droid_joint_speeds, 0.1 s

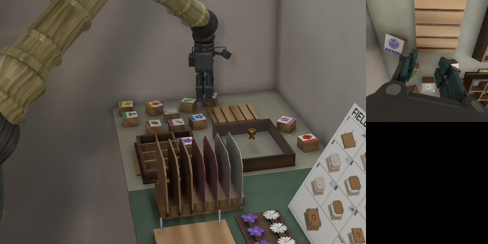R joints 121 -10 5 67 1 -55 64, 925 -51 82, -1 -1 -100, -80 -60 1, 51. Torso joints 633. Base. Camera -394 -1237 832, 64 63 -43, 69 -73 -4

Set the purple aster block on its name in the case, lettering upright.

[-0.50, -0.12, -0.12, -1.05, 0.05, -0.57, 0.29, 0.55, 0.000, 0.000, 0.000, 0.00]
